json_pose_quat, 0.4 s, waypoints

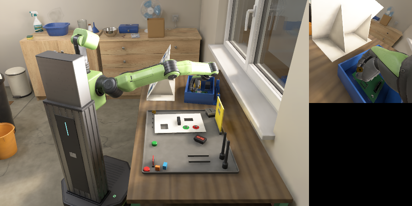R 457 -534 73, -13 21 -97, 75 66 3, 17, tips 15 30 124, 24 61 125, 6 63 125, -10 43 56. Base. Camera -1001 -915 825, 79 36 -49, 40 -92 -2
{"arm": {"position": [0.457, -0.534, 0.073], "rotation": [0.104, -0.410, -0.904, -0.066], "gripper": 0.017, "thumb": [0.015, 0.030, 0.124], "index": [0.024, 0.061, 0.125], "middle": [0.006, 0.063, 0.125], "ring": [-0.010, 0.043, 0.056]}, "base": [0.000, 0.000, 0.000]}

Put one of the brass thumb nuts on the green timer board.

{"arm": {"position": [0.457, -0.534, 0.066], "rotation": [0.105, -0.409, -0.904, -0.066], "gripper": 0.003, "thumb": [0.017, 0.047, 0.119], "index": [0.023, 0.054, 0.123], "middle": [0.006, 0.054, 0.122]}}
